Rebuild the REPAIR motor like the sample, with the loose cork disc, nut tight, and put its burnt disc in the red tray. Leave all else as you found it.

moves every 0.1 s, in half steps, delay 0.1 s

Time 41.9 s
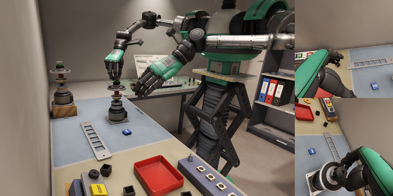C518 R463543465500600501476501403022t515528624i524564626m506565625r490542556l478542551e499474562 L503538401467588535573500568096t515512623i521394624m504394625r487393622l472396602e616492367

R500498500498408501500
R500498500498400501500
R500496500500392500500
R500498500500388500500
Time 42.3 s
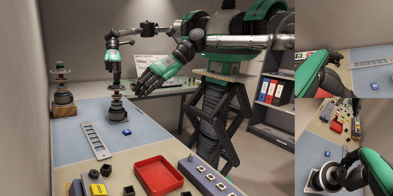C518 R462543465500600500531500405022t515528624i524565626m506565625r490542556l478542551e497482556 L503538401467588535573500568096t515512623i521394624m504394625r487393622l472396602e616492367

R498498499500388500500e489506375
R500498500500388500500
R500498500501388502500e508488357
R500498500501388502500
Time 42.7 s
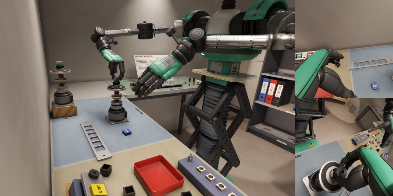C518 R463543465501600499592499462022t515528624i524565626m506565625r490542556l478542551e496485526 L503538401467588535573500568096t515512623i521394624m504394625r487393622l472396602e616492367

R500496500503392503500
R500498500503400503500
R500498500503408503500e530486419
R500498500504434501500
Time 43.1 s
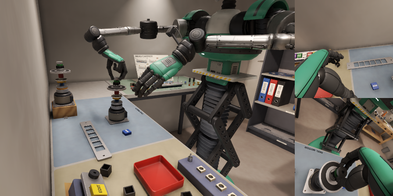C518 R463543465501600498595500532022t516528624i524565626m506565625r490542556l478542551e502483505 L503538401467588535573500568096t515512623i521394624m504394625r487393622l472396602e616492367

R499496502504466501500t499517495r500501500
hold
hold
hold
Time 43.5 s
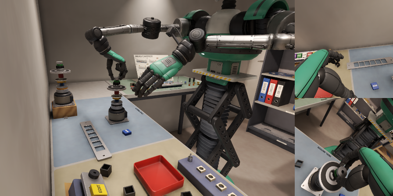C518 R463543465502600499585499552022t515528624i524564626m506565625r490543556l478542551e503483502 L503538401467588535573500568096t515512623i521394624m504394625r487393622l472396602e616492367

R500498500501502502500t500511497i499494498m500496499
R500498500501506502500t500503500i500499500m500499500
R500498500501516502500t501499500i500501500m500501500
R500498500500532500500t501499500i500501500
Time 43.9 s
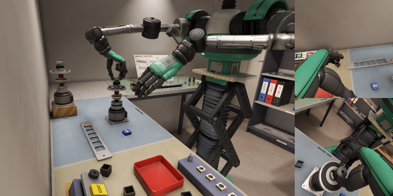C518 R463543465500600500587500550024t515527625i524565626m506565626r490543556l478542551e503483503 L503538401467587535573500568096t515512623i521394624m504394625r487393622l472396602e616492367

R500500500500566500500t501498500i500502500m500502500e481494540
R500500500500596500500t500498500i500502500m500502500
R497498503502612501500t500495500i499507500m500506500r500499502l500499501
R499496504500616500500t500496500i500505500m500504500r500500504l500500503e467482638
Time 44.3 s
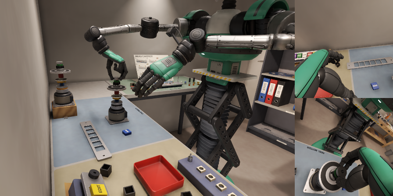C518 R463543465500600500600500502028t515524625i524568626m506568625r490543556l478542551e497481517 L503538401467587536573500568096t515512623i521394624m504394625r487393622l472396602e616492367

R499496502500618500500t500498500r500499504l501498505
R502496501498618499500l500499503
R502498501498618501500r500497504l501498504e506474636
R502498501498616501500r500499505
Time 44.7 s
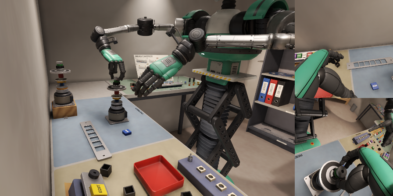C518 R462543465500600501570501429035t515521625i524572626m506571625r490542561l478540555e495477544 L503538401467587535573500568096t515512623i521394624m504394625r487393622l472396602e616492367

R502498501498610499500r500499505l501499503
R504500501498602499500r500500502e520458572
R502498501499590502500r500500501l500500501
R502498501499576502500
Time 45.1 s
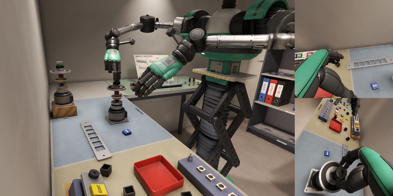C518 R462543465500600501504501400035t515522625i524572626m506571625r490540566l479539559e499469559 L503538401467588535573500568096t515512623i521394624m504394625r487393622l472396602e616492367

R501498498500566500500
R502500501501562498500
R502500501501562498500e506460487
R502500501500562500500e501492496
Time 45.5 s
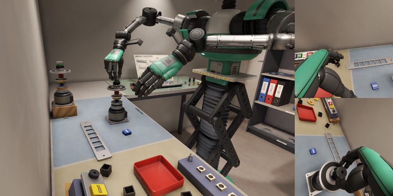C518 R463543465500600501459501409035t515522625i524572626m506571625r490540566l478539559e500459558 L503538401467587535573500568096t515512623i521394624m504394625r487393622l472396602e616492367

R501500498500562500500e496518501
R498500499499568502500e492532500
R496498499499588502500
R496498501500606500500
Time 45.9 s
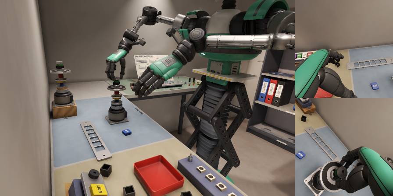C518 R463543465500600500423500436035t515522625i524572626m506571625r490540566l478539559e499463557 L503538401467588535573500568096t515512623i521394624m504394625r487393622l472396602e616492367

R499498498502614501500
R501500498502616501500
R501500498502618501500e488504393
R500500500502618501500
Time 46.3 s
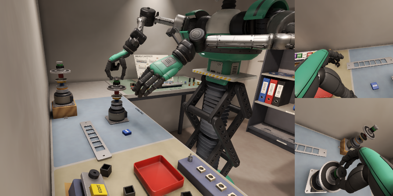C518 R462543465500600499400500510035t515522625i524572626m506571625r490540566l478539559e496464541 L503538401467588535573500568096t515512623i521394624m504394625r487393622l472396602e616492367

R500500500502618499500e499516396
R502502501502608499500e505518412
R502500501502568499500
hold
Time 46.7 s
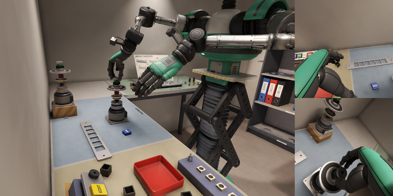C518 R462543465500600499435500576035t515522625i524572626m506571625r490540566l478539559e496467524 L503538401467588535573500568096t515512623i521394624m504394625r487393622l472396602e616492367

hold
R502500501500500500500
hold
Rt500502500i500497500m500499500
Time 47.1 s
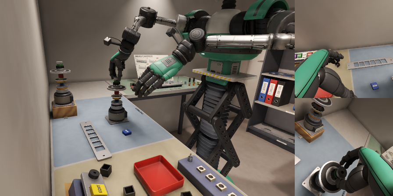C518 R463543465500600500438500579035t515522625i524572626m506571625r490540566l478539559e496468523 L503538401467588535573500568096t515512623i521394624m504394625r487393622l472396602e616492367

Rt500506500i500492500m500495500
hold
Rt500506500i500492500m500495500
Rt500501500i500497499m500495500
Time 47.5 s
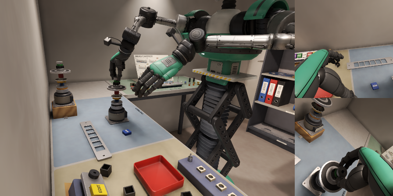C518 R463543465500600500438500579026t515526625i524566626m506567626r490540566l478539559e496468523 L503538401467587535573500568096t515512623i521394624m504394625r487393622l472396602e616492367

Rt500502499i499496499m500499500
Rt500509497i499494498m500497498r500500499
Rt501516496i498491498m500495498r500500497l501501498
R500498500t501520495i498489497m500492497
R500498500500474500500r500500497l501501497
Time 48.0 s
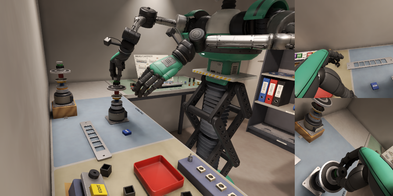C518 R463543465500600500438500579022t515528624i524564626m506565625r490540564l479540558e496468523 L503538401467587535573500568096t515512623i521394624m504394625r487393622l472396602e616492367

R499498502500432500500t501518495r500500497
R499498502498402499500l500500498e498470576
R499498502498392499500t502513497i499492498m500495498r500500497l500500498
R499498502500390500500t502514496i499491497l500500498
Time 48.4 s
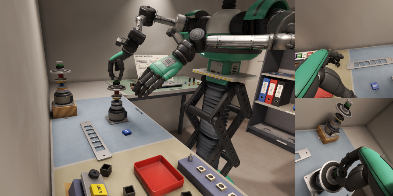C518 R462543465500600500405500533022t515527625i524564626m506565625r490540561l479540555e496463536 L503538401467587536573500568096t515512623i521394624m504394625r487393622l472396602e616492367

R500498500500390500500t502516495i499490497m500494497r500501497l500501498e510492594
R500498500498390499500t501518494m500493497r500501497l500501498
R502498501498390499500i498490497l500501498
R502496501498396499500t501518495r500501498l500501498e516522577
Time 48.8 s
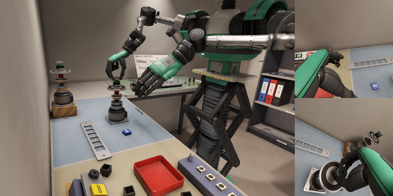C518 R462543465500600501409501458022t515528624i525564626m506565625r490541557l478541552e498463554 L503538401467587535573500568096t515512623i521394624m504394625r487393622l472396602e616492367

R502498501498408499500i498489497
R500498500498418499500
R500498500498424499500r499501499
R500496500498428499500e500528515
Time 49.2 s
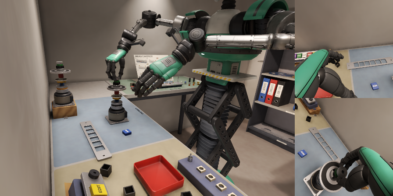C518 R462543465500600501449501414022t515528624i525564626m506565625r490542556l478542551e500466562 L503538401467588535573500568096t515512623i521394624m504394625r487393622l472396602e616492367

R500496500498428499500e498550508
R500496500498422499500e494572498
R500496500498414501500e491574481
R500498500498406501500
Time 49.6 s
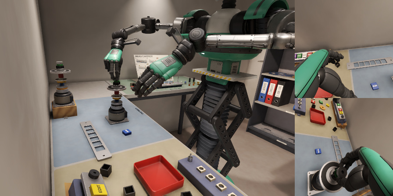C518 R462543465500600500499500400022t515528624i525564626m506565625r489542556l478542551e499479561 L503538401467588535573500568096t515512623i521394624m504394625r487393622l472396602e616492367

R500496500500398500500
R498496499500392500500
R498496499498390499500
R500496500498390501500
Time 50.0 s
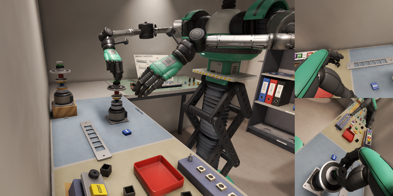C518 R462543465500600500566500425022t515528624i525564626m506565625r489542556l478542551e495485545 L503538401467588535573500568096t515512623i521394624m504394625r487393622l472396602e616492367

R500498500499388502500e497492367
R500498500501388502500
R498496499503388503500
R500498500501392502500
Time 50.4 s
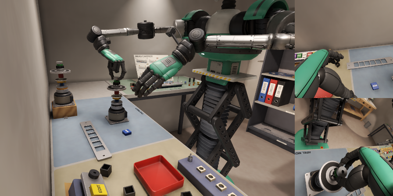C518 R462543465501600499600499492022t515528624i525564626m506565625r489542556l478542551e497485519 L503538401467588535573500568096t515512623i521394624m504394625r487393622l472396602e616492367

R500498500501402502500e533488395
R500498500503412503500e530478421
R500496500503438503500
R500496500503468503500
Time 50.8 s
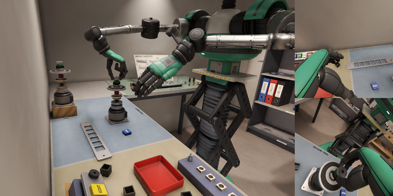C518 R463543465501600499588500548022t516528624i525564626m506565625r489542556l478542551e503482503 L503538401467588535573500568096t515512623i521394624m504394625r487393622l472396602e616492367

hold
R498498501
hold
hold
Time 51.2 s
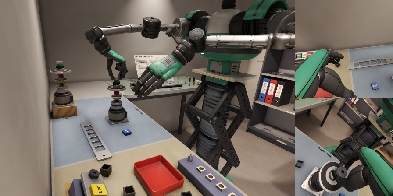C518 R463543465501600500585500552022t515528624i525564626m506565625r489542556l478542551e503482502 L503538401467588535573500568096t515512623i521394624m504394625r487393622l472396602e616492367

R500498500502502501500t502512497i498493498m500496499
R500498500500506500500t500503500i500498500m500499500
R500498500500516500500t500499500i500501500m500501500
R500498500499532502500t500499500i500501500m500501500
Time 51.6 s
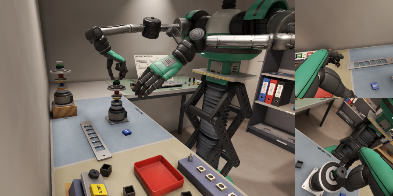C518 R463543465501600500588500548024t515526625i525565627m506566625r489542556l478542551e503482503 L503538401467588535573500568096t515512623i521394624m504394625r487393622l472396602e616492367

R500500500501566502500t500498499i500502499m500502499
R499498502500596500500t501498500i500502500m500503500e463488583
R499498504500612500500t501494500i499508499m500506500r500499502l500499501
R499496504500616500500t500496500i499507499m500504500r500498506l500500503
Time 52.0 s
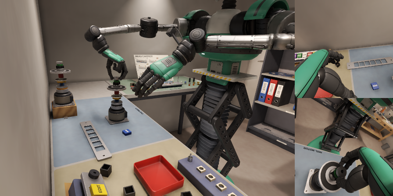C518 R462543465499600501600501492031t515524624i525569626m506569625r489542556l478542551e497481517 L503538401467587536573500568096t515512623i521394624m504394625r487393622l472396602e616492367

R499496502498618499500t500498500i499504499r500499505l501498504e479480644
R502496501498618499500l501498506
R504498501498618499500i499499500r500500502
R502496501498616499500r500500502l500500503e515474618
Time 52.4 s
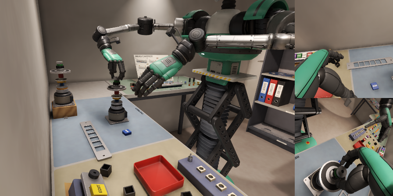C518 R462543465500600501563501422036t515521624i524573625m506572625r490541561l478539557e495477544 L503538401467587535573500568096t515512623i521394624m504394625r487393622l472396602e616492367

R502498501498610499500
R502498501499602502500r500500502l501500502e521452568 Le500500500
R502500501499588502500l501500501
R501498498499574502500r500500502
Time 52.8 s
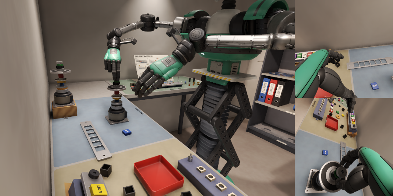C518 R462542465500600501497501400036t515521624i523572625m506572625r490541564l479539559e499468559 L503538401467587535573500568096t515512623i521394624m504394625r487393622l472396602e616492367

R502500499500566500500e511442499
R502500501500562500500
R502500501501562498500r500499501e508454488
R500500500501562498500e502486494
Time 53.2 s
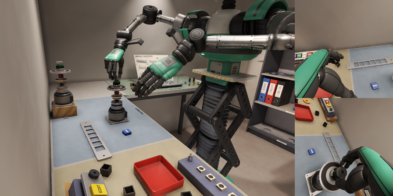C518 R463542465500600501454501411036t515521624i523572625m506572625r490541565l479539559e501458558 L503538401467587535573500568096t515512623i521394624m504394625r487393622l472396602e616492367

R500500500500562500500e496516501
R498500499499566502500e492530500
R498498499499584502500e488528484
R498498499500602500500
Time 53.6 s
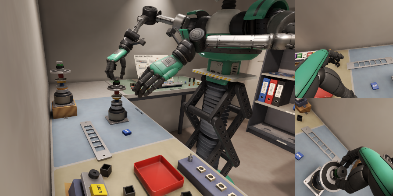C518 R463543465500600500418500442036t515521624i523572625m506572625r490540566l479539559e499462557 L503538401467588535573500568096t515512623i521394624m504394625r487393622l472396602e616492367

R499498498502614501500
R499498498502618501500e483498402
R501498498502618501500
R500500500502618501500
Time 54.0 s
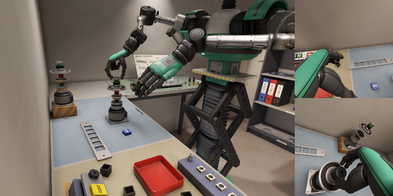C518 R462542465500600499402500518036t515521624i523572625m506572625r490540566l479539559e496463540 L503538401467588535573500568096t515512623i521394624m504394625r487393622l472396602e616492367

R500500500502616499500e498522400
R502500501502610499500e506514402
R502500501502572499500
R502500501
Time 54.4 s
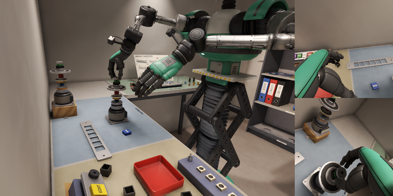C518 R462542465500600500437500577036t515521624i523572625m506572625r490540566l479539559e497466524 L503538401467588535573500568096t515512623i521394624m504394625r487393622l472396602e616492367

hold
R501498502500500500500
hold
hold
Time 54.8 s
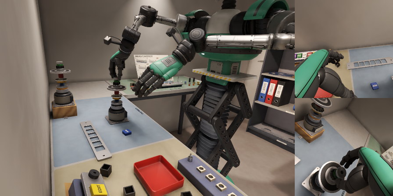C518 R463542465500600500438500579036t515521624i523572625m506572625r490540566l479539559e497466523 L503538401467588535573500568096t515512623i521394624m504394625r487393622l472396602e616492367

Rt500505500i500496500m500496500
hold
Rt499505500i500496500m500496500
Rt499505500i500496500m500496500
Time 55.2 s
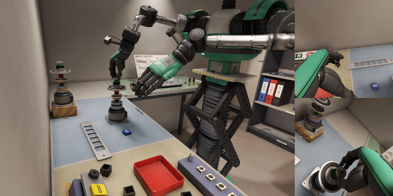C518 R463542465500600500438500579028t515525625i523568625m506568625r490540566l479539559e497466523 L503538401467587535573500568096t515512623i521394624m504394625r487393622l472396602e616492367

R500500500t500500499i500496500m500496500
Rt500499499i500496500m500496500
Rt500504499i500499500m500499500
Rt501512498i500498499m500498499r500500499l500500499
Rt501519496i499495498m500495498r500500497l500500497
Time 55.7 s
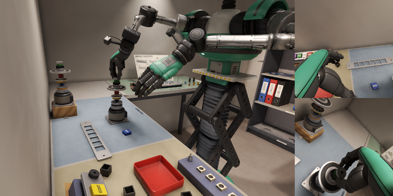C518 R462542465500600500438500579025t515526624i524566625m506566625r490540566l479539559e497466523 L503538401467588535573500568096t515512623i521394624m504394625r487393622l472396602e616492367

Rt501519495i499493498m500493497l501500497
R498500501500478500500m500492497r500500497
R498500501500438500500i499492498r500500497l501501498e498478545
R499498502498404499500l500500498
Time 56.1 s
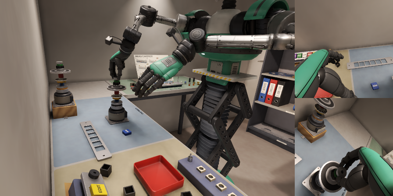C518 R463542465500600500425500566023t515528624i523565625m506566625r490540562l479540556e496464526 L503538401467587536573500568096t515512623i521394624m504394625r487393622l472396602e616492367

R499498502498390499500r500500497l500500498
R499498502498390499500r500501497l500500498e505482597
R500500500500390500500
R500500500498388499500i499493498r500501498l500501498
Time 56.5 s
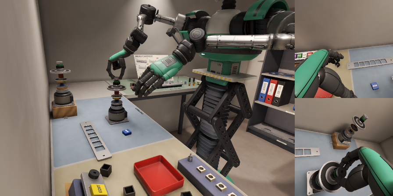C518 R463542465501600501400501497023t516528624i523565625m506565625r490541559l479540553e497461544 L503538401467587535573500568096t515512623i521394624m504394625r487393622l472396602e616492367

R500500500498388499500e515524597
R500498500498396501500
R500500500498408501500r500501499l500501499
R500500500498416499500
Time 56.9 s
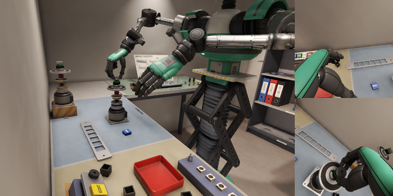C518 R463542465500600501422501438023t516528624i523566625m506566625r490541557l478541552e499464557 L503538401467588535573500568096t515512623i521394624m504394625r487393622l472396602e616492367

R500500500498422499500
R501498498498426499500t500517495r500501499
R501498498498428499500e497550510 Le500500500
R498498499498424499500e495576505
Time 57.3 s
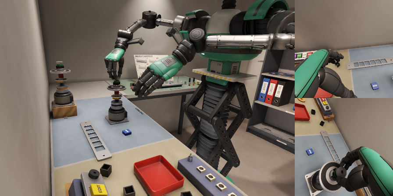C518 R463542465500600501470501405023t514528624i523565625m506566625r490542556l478542551e500469562 L503538401467587535573500568096t515512623i521394624m504394625r487393622l472396602e616492367

R498498499498416499500e491582487
R500500500498406499500
R500498500500398500500
R501500498499392502500
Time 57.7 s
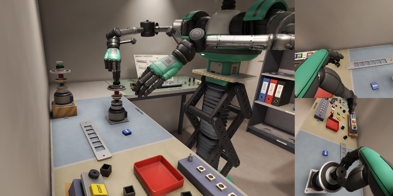C518 R462542465500600500531500405023t514528624i524565625m506566625r490542556l478542551e497482556 L503538401467588535573500568096t515512623i521394624m504394625r487393622l472396602e616493367

R501498498500388500500
R501498498500388500500e490506377
R501500498500388500500
R500500500502388501500e511488360
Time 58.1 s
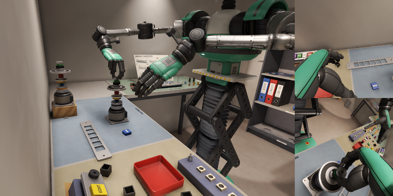C518 R462542465500600499588499453023t514528624i524565625m506566625r490542556l478542551e495485533 L503537401467587535573500568096t515512623i521394624m504394625r487393622l472396602e616492367

R500500500502390501500t503516495r500501499
R498498499501392502500
R500500500501400502500
R502498501503408503500e530482421
